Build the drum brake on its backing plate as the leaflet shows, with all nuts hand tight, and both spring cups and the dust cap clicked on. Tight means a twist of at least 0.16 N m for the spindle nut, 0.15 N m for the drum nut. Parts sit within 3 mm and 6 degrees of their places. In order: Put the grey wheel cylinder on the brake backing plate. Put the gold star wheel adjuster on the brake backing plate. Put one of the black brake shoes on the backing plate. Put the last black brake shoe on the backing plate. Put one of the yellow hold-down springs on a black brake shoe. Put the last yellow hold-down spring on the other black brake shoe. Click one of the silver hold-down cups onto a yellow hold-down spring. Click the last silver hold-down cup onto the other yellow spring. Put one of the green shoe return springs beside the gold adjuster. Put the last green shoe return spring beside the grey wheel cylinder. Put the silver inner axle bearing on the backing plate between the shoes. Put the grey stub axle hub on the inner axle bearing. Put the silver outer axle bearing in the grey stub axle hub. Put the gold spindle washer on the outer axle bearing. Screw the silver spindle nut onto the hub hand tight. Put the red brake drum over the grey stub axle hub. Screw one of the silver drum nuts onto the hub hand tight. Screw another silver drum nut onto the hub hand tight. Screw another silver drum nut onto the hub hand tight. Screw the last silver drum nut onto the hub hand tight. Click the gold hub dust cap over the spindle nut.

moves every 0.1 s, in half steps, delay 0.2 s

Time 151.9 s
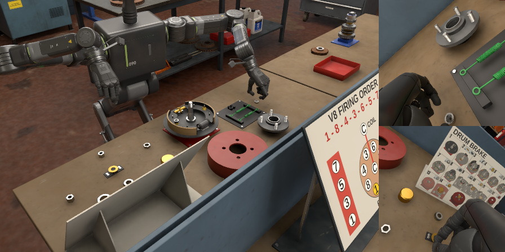C535 R435646505501600500553500415000t515539624i517551625m506544568r490541561l479540555e344614525 L579696584502600498435503576017t517476606i517432608m506456574r490460566l479461559e560637683

hold
hold
L500500500
L499504502
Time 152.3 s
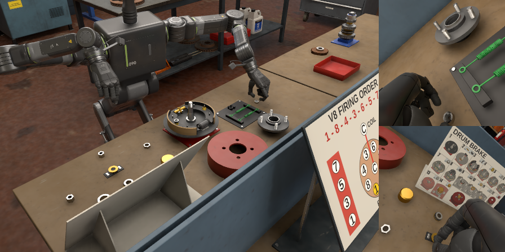C535 R435646505501600500553500415000t514539624i517551625m506544568r490541561l479540555e344614525 L579697584502600498435503576016t517475606i517432607m506456575r490460566l479461559e560637683

L497510501
R498498499 L497510501
L497510501
L499510502
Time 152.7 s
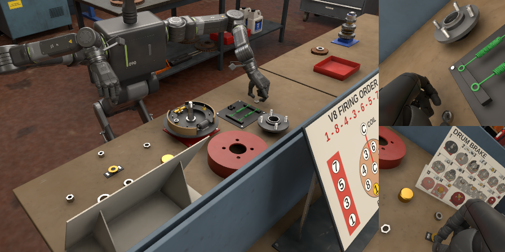C535 R435646505500600500553500415000t514539624i517551625m506544568r490541561l479540555e344614525 L579699585502600497435503576016t517475606i517432607m506456575r490460566l479461559e560637683

L499512502
L500512500
L500510500
L498510499
